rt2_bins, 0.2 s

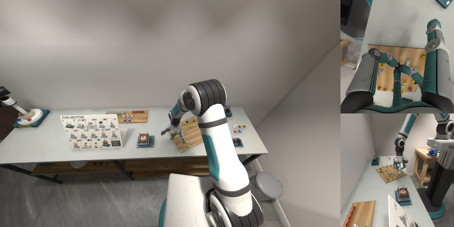R 510 221 965, 0 -1 -100, 96 -27 0, 12, tips 0 -13 132, 95 -31 143, 8 11 132, -9 12 132, -90 -29 145. Base. Camera 20 198 1808, 64 8 -76, 12 -99 0

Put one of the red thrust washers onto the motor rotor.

0 124 164 138 129 128 127 255 128 128 128 128 128 128 128 128 128 128 128 128 128 128 128 128 128 128
